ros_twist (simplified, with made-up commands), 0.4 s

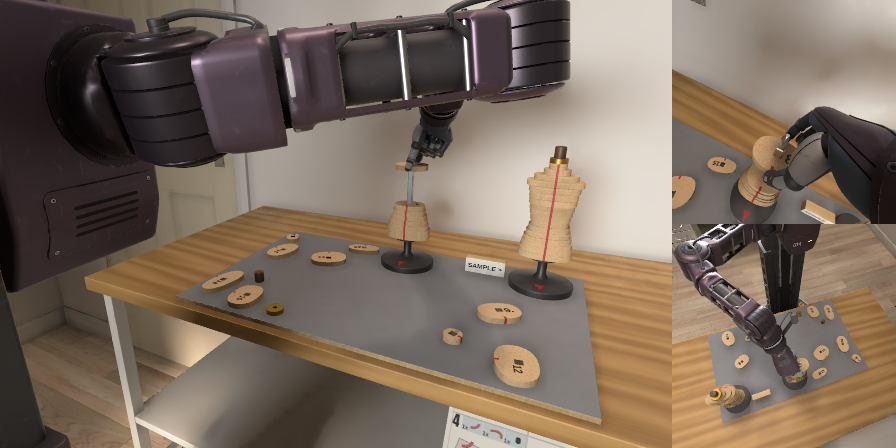R 595 -246 223, 3 37 -93, 100 -7 0, 26, tips 13 13 105, 13 67 105, 5 38 52, -9 36 47, -18 35 43. Base. Camera -207 -421 360, 87 37 -31, 39 -92 -1

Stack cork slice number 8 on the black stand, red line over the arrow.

twist: {linear: {x: -0.001, y: -0.001, z: -0.132}, angular: {x: 0.00, y: 0.01, z: 0.02}}
gripper: {position: 0.011}
thumb: {thumb_x: 0.000, thumb_y: -0.009, thumb_z: 0.003}
index: {index_x: -0.001, index_y: 0.007, index_z: 0.002}
middle: {middle_x: 0.000, middle_y: 0.000, middle_z: 0.000}
ring: {ring_x: 0.000, ring_y: 0.000, ring_z: 0.000}
little: {little_x: 0.000, little_y: 0.000, little_z: 0.000}
cmd_vel: {linear: {x: 0.000, y: 0.000}, angular: {z: 0.000}}
